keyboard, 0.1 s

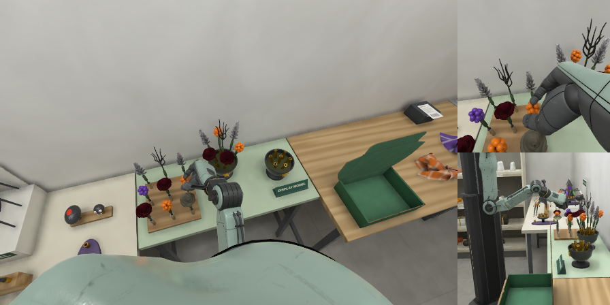R -159 695 390, -65 76 5, 8 0 100, 12, tips 20 34 149, 21 78 150, 8 52 90, -14 49 80. Base. Head 33 53. Camera 936, 0 80 60, 100 0 0

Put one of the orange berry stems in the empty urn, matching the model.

> d9 f19 w11 i1 j2
